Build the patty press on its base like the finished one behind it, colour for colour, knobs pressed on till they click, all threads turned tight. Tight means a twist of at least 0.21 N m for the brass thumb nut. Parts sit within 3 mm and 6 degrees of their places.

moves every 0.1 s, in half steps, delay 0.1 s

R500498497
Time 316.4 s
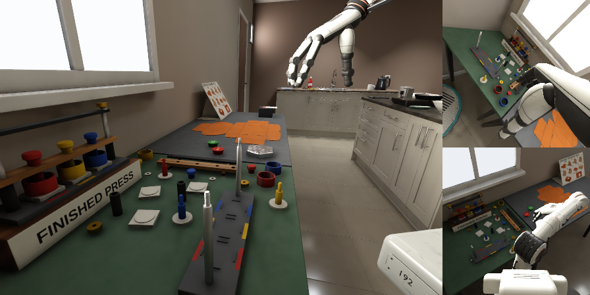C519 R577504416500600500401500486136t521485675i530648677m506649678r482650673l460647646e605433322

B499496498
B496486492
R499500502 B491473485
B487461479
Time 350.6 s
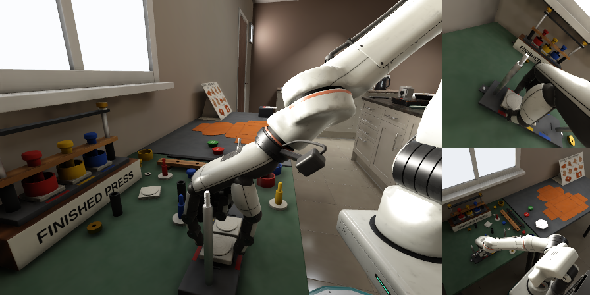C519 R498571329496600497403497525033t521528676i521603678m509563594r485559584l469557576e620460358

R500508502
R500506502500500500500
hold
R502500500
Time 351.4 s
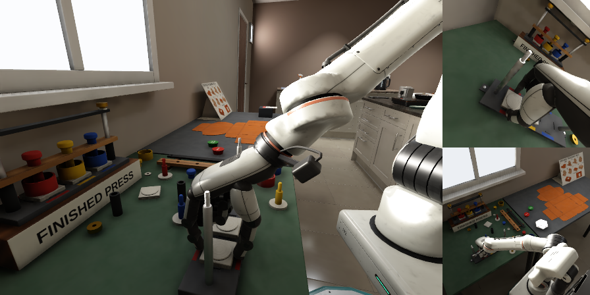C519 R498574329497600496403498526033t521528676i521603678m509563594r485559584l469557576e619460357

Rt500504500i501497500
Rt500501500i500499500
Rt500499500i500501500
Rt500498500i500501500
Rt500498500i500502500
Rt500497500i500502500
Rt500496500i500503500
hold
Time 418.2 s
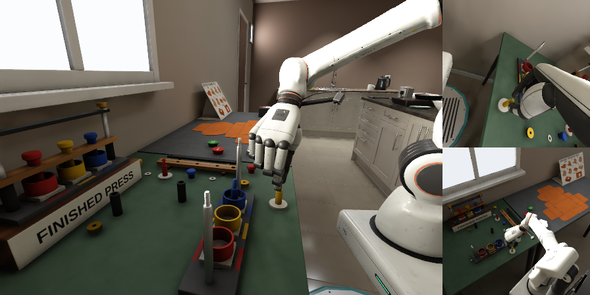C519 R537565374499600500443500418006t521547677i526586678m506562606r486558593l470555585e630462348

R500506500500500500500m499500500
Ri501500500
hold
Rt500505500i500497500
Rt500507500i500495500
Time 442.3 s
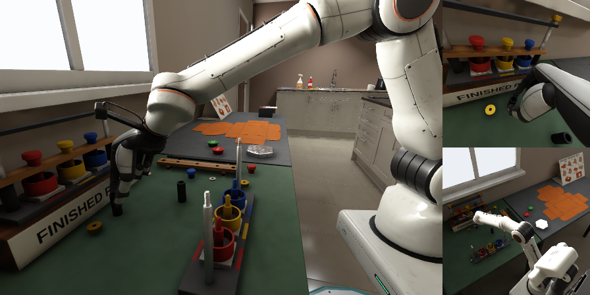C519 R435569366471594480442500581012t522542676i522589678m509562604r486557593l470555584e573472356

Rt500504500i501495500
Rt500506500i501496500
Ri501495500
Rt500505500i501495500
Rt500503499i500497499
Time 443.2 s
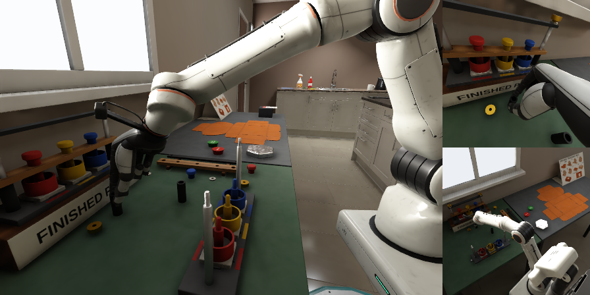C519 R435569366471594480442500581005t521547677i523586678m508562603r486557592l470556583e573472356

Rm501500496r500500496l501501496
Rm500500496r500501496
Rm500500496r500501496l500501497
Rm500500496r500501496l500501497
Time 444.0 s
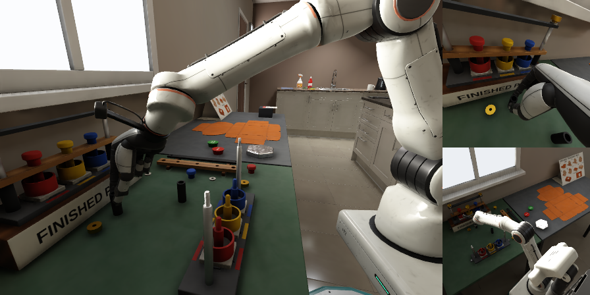C519 R435568366471594480442500581005t521548676i522585678m509563593r486558582l470558574e573472356

R529456508500494500500m500501497r499502499l500501499
R549448513500488498500
R565438516500484500500
R577434519500480500500
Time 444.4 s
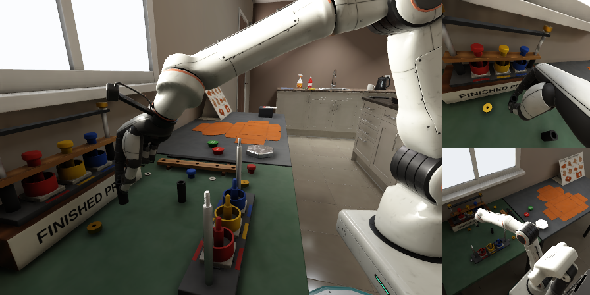C519 R440561367472594479439499579005t521548676i522585678m510563589r486559580l469559573e582468357

R587432521500476498500
R590430523500476498500
R590432523500476498500
R590434523500476498500
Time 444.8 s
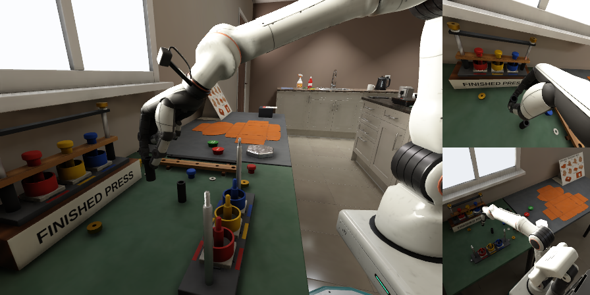C519 R459545371476594476426499567005t521548676i522585678m510564589r485560580l469560573e602462358

R591438520498476498500
R595444520498474498500
R598448522500472498500
R598452522500472496500
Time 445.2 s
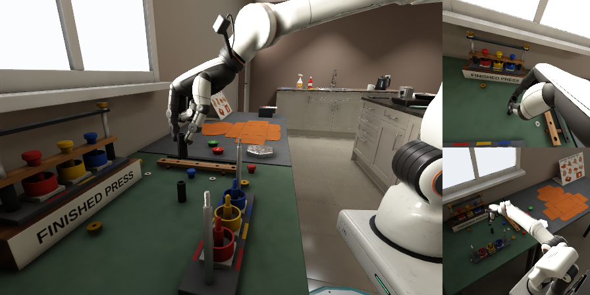C519 R480532376480594472415498553005t521548676i522585678m510564589r485560580l469560573e622460356

R597454520498474496500
R593456520498474498500
R585462519498476498500
R565472514500480496500
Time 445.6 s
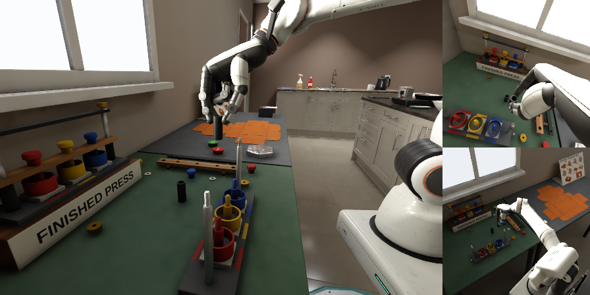C519 R501522380486594469407498536005t521548676i522585678m510564589r485560580l469560573e636463348

R543488509500486496500
R522500507
R508508504498496496500
R502510502
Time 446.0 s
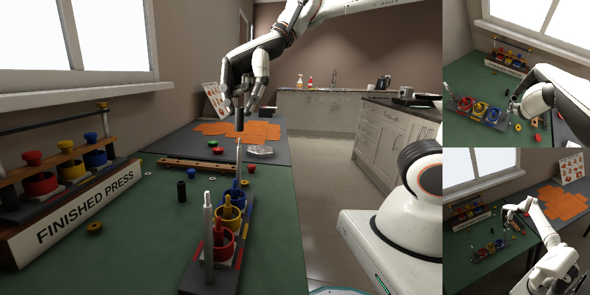C519 R512519382489594468404498526005t521548676i522585678m510564589r485560580l469560573e639464343

R500508502
R500506500
hold
hold
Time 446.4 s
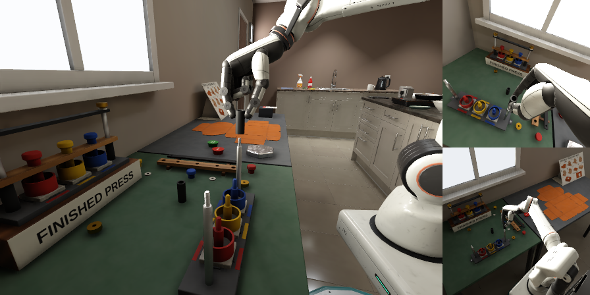C519 R512521382491594467403500525005t521548676i522585678m510564589r485560580l469560573e638464344

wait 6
R500504500500500502500
R502510500
R502518500498500502500
R502526500
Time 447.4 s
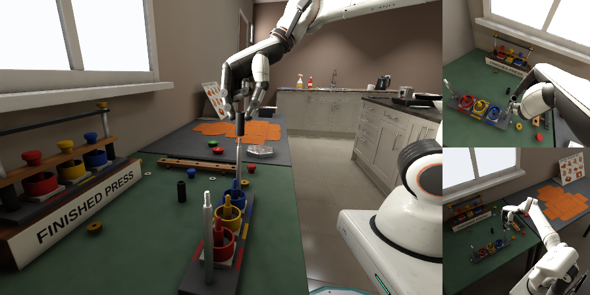C519 R512522382491594467403499525005t521548676i522585678m510564589r485560580l469560573e638464343

R502530500498500502500
R500526500
R500520500
R500514500
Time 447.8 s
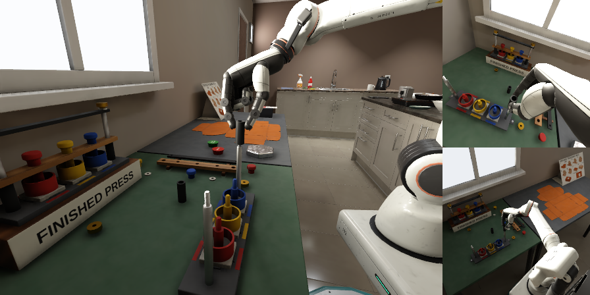C519 R512528382489593466403498525005t521548676i522585678m510564589r485560580l469560573e638464343

R500510500
R500506500
hold
hold
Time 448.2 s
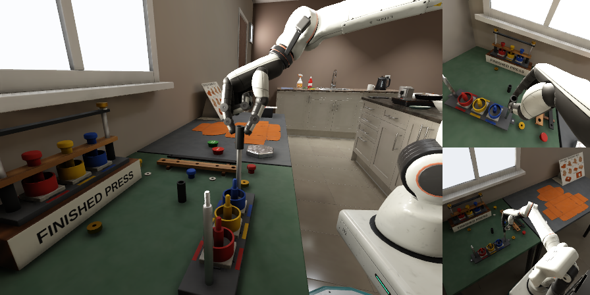C519 R512530382489593466403498525005t521548676i522585678m510564589r485560580l469560573e638464343

R502510500
R502524500
R500544500
R500560500
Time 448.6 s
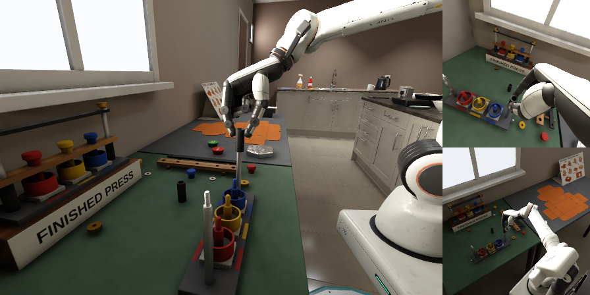C519 R512533382489594466403498525005t521548676i522585678m510564589r485560580l469560573e638464343

R500568502
R502572502
R502572500
R500572500
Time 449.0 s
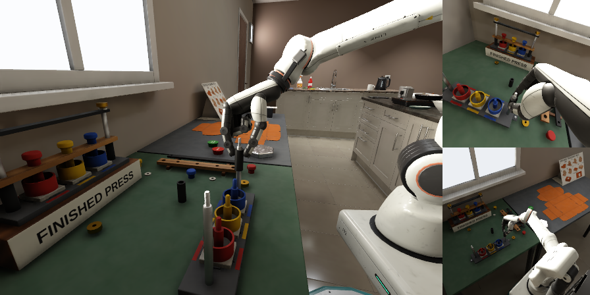C519 R512548382490593466403498525005t521548676i522585678m510564589r485560580l469560573e635463345

R500562500
R502550500
R502534500
R500524500t501512497i502487497r500501499
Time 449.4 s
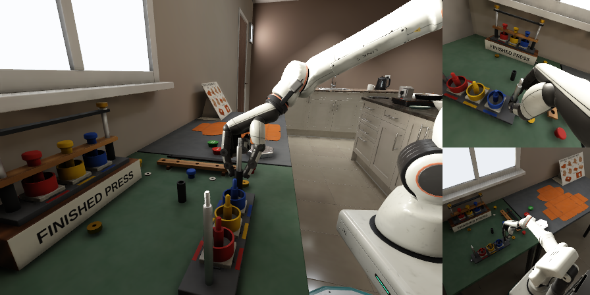C519 R512561382490593466403498525005t521548676i522585678m510564589r485560580l469560573e631462348

R500514500
R502508500
hold
hold
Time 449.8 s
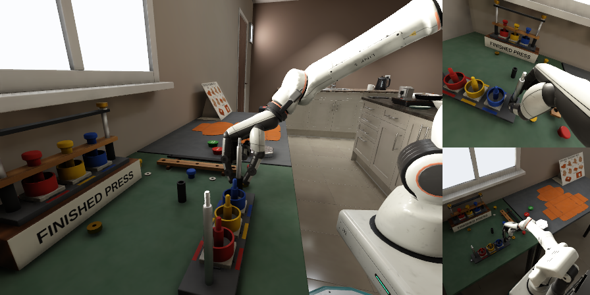C519 R512565382489593466403498525005t520548676i522585678m510564588r486561579l469560572e629461349

R500500500t501509498i501490497
Rt500503499i500497499
Rt500499500i500501500
Rt500499500i500501500
Rt500498500i500502500
Rt501498500i500502500
Rt501494500i500506500m500499502r500499502l500499502
Rt501491500i499510500m500500503r500496505l500500504
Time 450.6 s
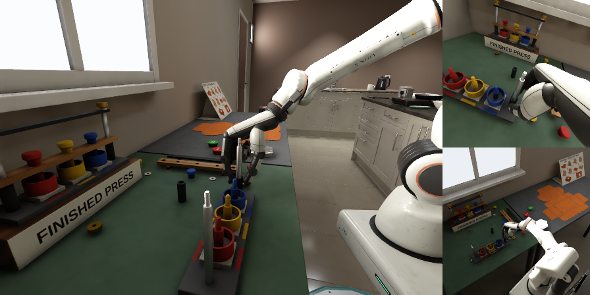C519 R512566382489593466403498525009t520545677i522588678m510564588r486561579l469560572e629461349

Ri499508500m499500508r500497508l500498505
Rm500496509r500499505l501497508
Rm500499510r500500503
Rm500500507r500500503l501500504
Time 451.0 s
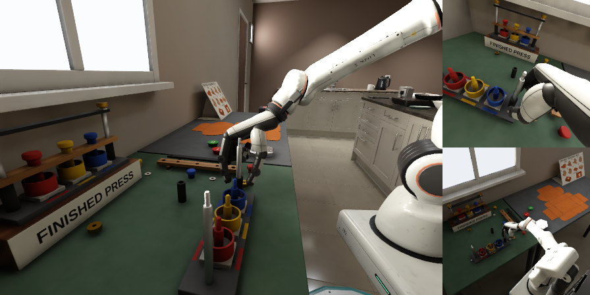C519 R512566382489593466403498525022t521537677i521598679m509562596r486557587l469557578e629461349

Rm499502505l501500502
R500490500m499500503r500500503l501500502
R500474500m500500503r500500503
R500450500r500500503l501499502
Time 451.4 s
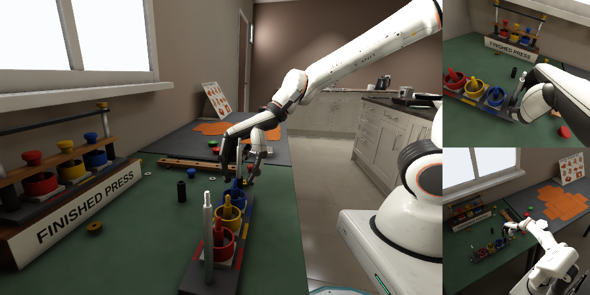C519 R512565382489593466403498525022t521536677i521598679m509562603r486557590l469556583e629461349

R502428500r500500503
R502410502
R500398502
R498400500500492498500
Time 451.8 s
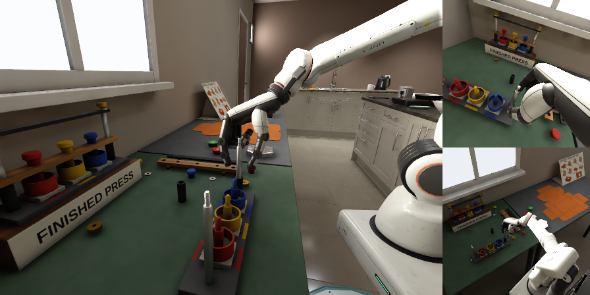C519 R512550382489594466403497525022t521536677i521598679m509562605r486557593l470555585e635463345

R494408500500480498500
R480424501500468498500
R462444502500460498500
R434466500500458498500
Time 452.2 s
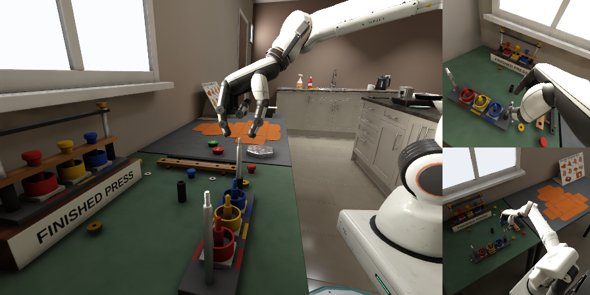C519 R511531382494594467401498513022t521536677i521598679m509562605r486557593l470555585e633462346

R412484499500460498500
R400504498498464500500
R400524498498472500500
R414550497498482502500
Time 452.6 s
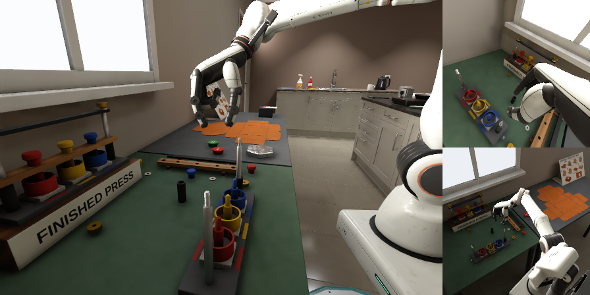C519 R494526382506594468401500483022t521536677i521598679m509562605r486557593l470555585e611461361

R432574496498490502500
R446594497
R458602499
R470592500500502504500
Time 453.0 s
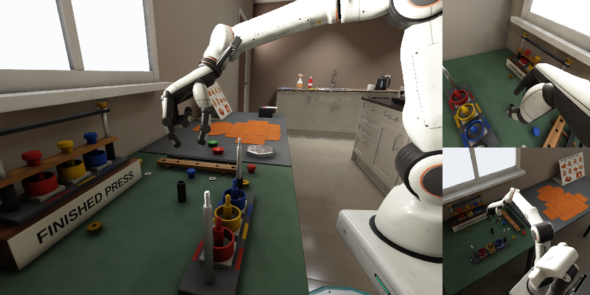C519 R478541381510594468404501473022t521536677i521598679m509562605r486557594l470555585e593465369

R476576499
R486550499
R496532500
R500518500
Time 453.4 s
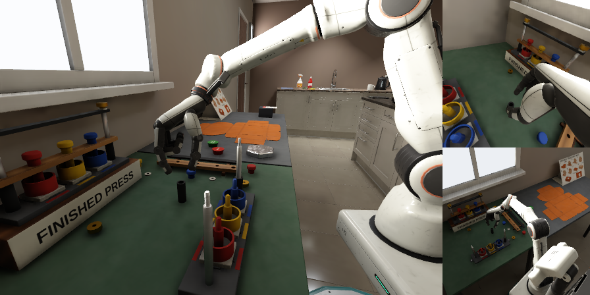C519 R472557381510594467404500473022t521536677i521598679m509562605r486557594l470555585e586468372

R500512500
hold
R502502500
hold
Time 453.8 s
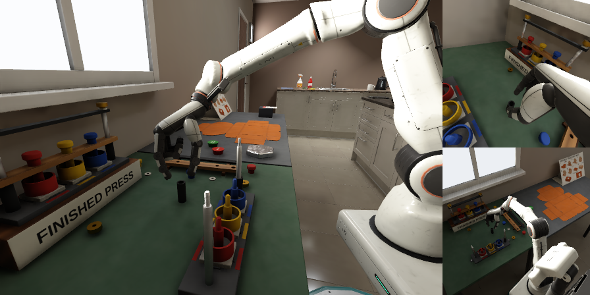C519 R472560381509594468404500473022t521536677i521598679m509562605r486557594l470555585e585468373

hold
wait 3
R504498498
hold
hold
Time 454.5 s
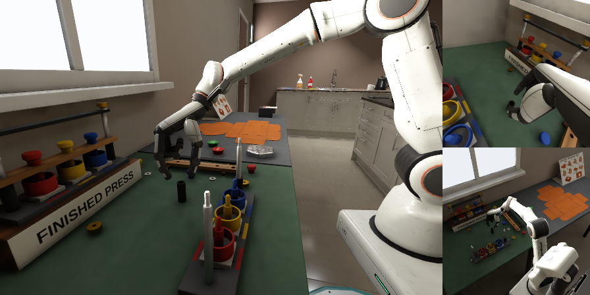C519 R472561381509594468404500473022t521536677i521598679m509562605r486557594l470555585e585468373

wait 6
R502502500
R502508500
R502518500
R502524502t501503500i500495499
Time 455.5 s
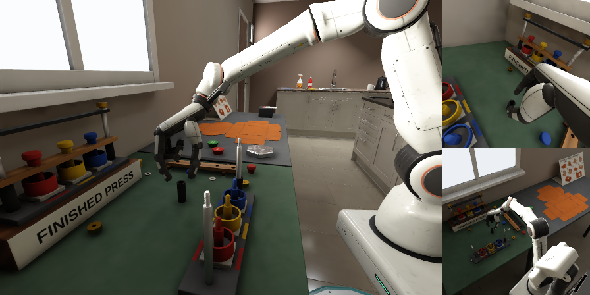C519 R472562381509594468404500473022t521536677i521598679m509562605r486557594l470555585e585468373

R502526502t501505500i500494499
R502524500t501501500i500498500
R502518500t500503499i500496499m500500499r500500499l500500499
R502512500t500501500i500499500m499500500r500500501
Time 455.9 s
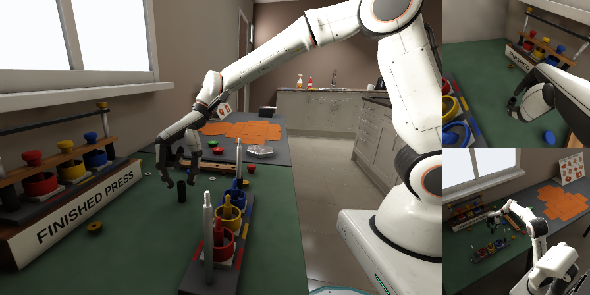C519 R472568381509594468404500473017t522539677i522594678m509562605r486557594l470555585e583469374

R502504500t500502500i500497500r499500500
Rt500506499i500494499m500500498r500500498l500501498
Rt500501500i500499500m500500501r500500501l500500501
Rt500502500i500498500m500501500r501500500l501500500
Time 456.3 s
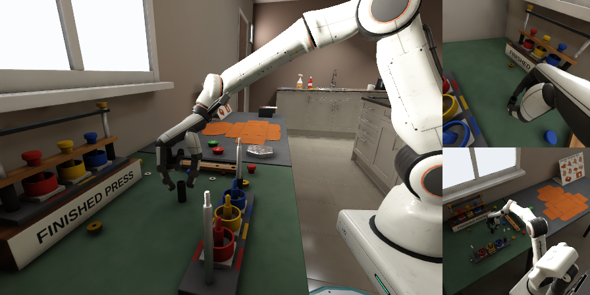C519 R472569381509594468404500473011t522543676i522590677m509561604r486557592l469556583e582469374

Rt500499501i500501501m500501502r500500501l501500501
Rt500503500i500497500
Rt500504500i500495500m500500501
Rt500504500i500495500
Rt500503500i500496500
Rt500501500i500498500
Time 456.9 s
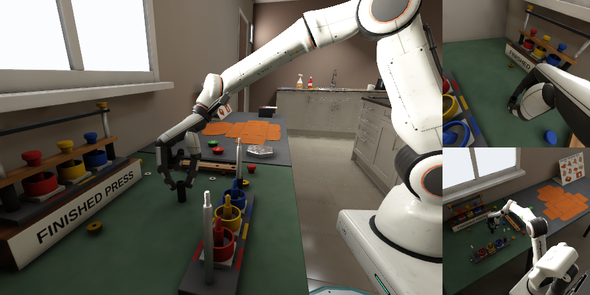C519 R472569381509594468404500473007t522546676i522587678m509562605r486557594l470556584e582469374

Rt500505498i501494498m500500498r500500498l500500499
Rt501510497i502490497m500499495r500500496l500500496
Rt501512496i502489496r500500496l501500496
Rt501512497i501489497m500500495r500500496l501501496
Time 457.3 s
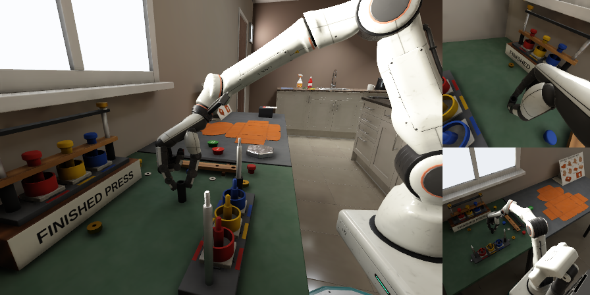C519 R472569381509594468404500473006t522546676i522585678m509562604r486557593l470556584e582469374

Rm500500495r500500496l501501496
Rr500501496
Rm500500496r500501496l500501497
Rm500500496r500501496l500501497
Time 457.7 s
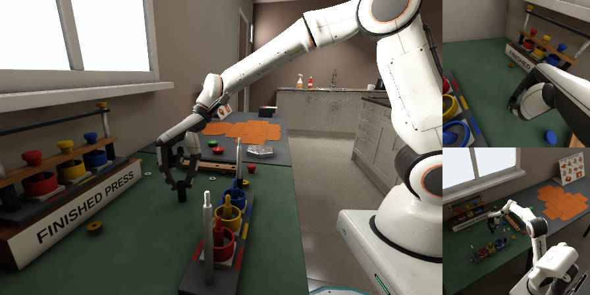C519 R472569381509594468404500473005t522547676i522585678m509562597r486557586l470557578e582469374

hold
R502494500m500500496r499501496l500501497
R502486498m500500496
R505472492
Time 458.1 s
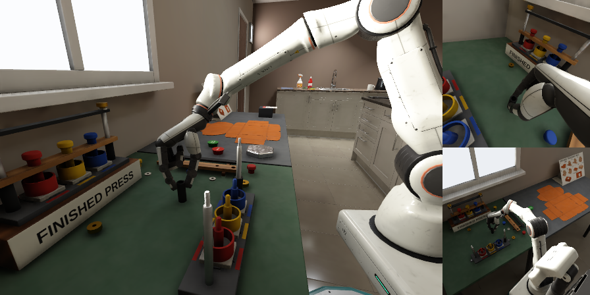C519 R472569381509594468404500473005t522547676i522585678m509562593r486558582l470558574e583469374

R509460481m500501497r500502499l500501499
R516448465
R521436447
R526426430m500501500r499502499
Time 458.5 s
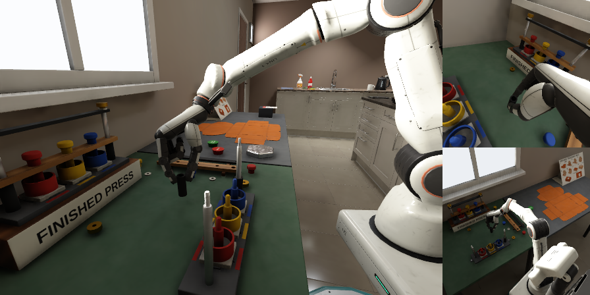C519 R473563378508594468404499474005t522547676i522585678m509563590r486559580l469559573e587467371

R529424420
R529424416
R531424416
R531428416
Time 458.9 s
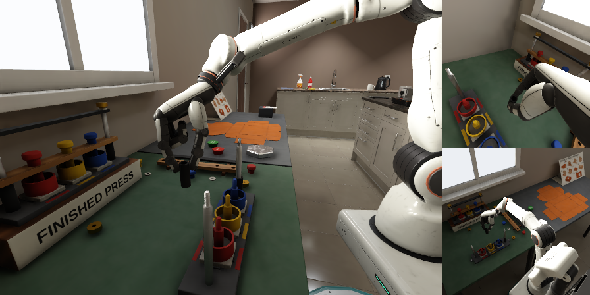C519 R478547363508594468403499474005t522547676i522585678m509564589r485561580l469560572e600462362

R533432412
R534440408
R534444406
R534448404
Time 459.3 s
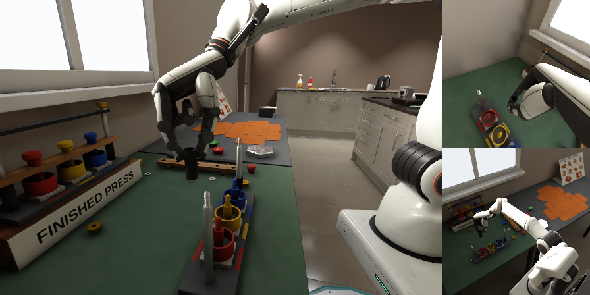C519 R486530341508594468403499474006t522547676i522585678m509564589r485561580l469560572e613460358

R533452410
R528462426
R521472443
R512488465
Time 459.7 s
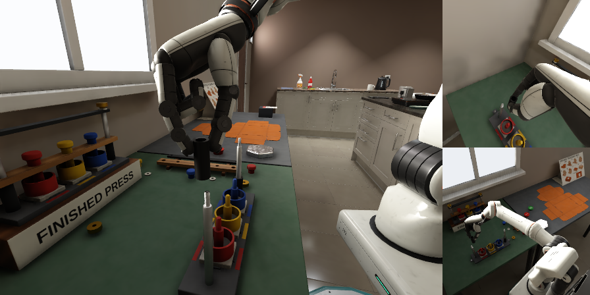C519 R492521323508595468403499474005t522547676i522585678m509564589r485561580l469560572e622460357

R507500486
R502508498
R500508500
R500508502
